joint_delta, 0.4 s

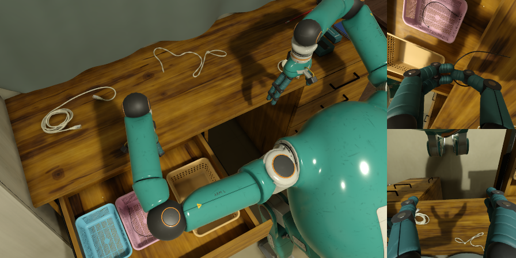R joints 145 40 -57 118 -59 102 -153, 304 16 286, 0 0 -100, 0 100 0, 126, tips 0 -75 146, 12 74 147, -12 74 147. L joints -38 90 91 109 -75 106 36, 348 507 215, -3 0 -100, 94 34 -3, 0, tips 0 7 130, 12 -4 131, -12 -4 131. Torso joints 232. Camera -226 614 1159, 52 -24 -82, -46 -89 -4

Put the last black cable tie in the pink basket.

R500500500500500500501500 L421377538517494502284500t500496497i500503498m500503498
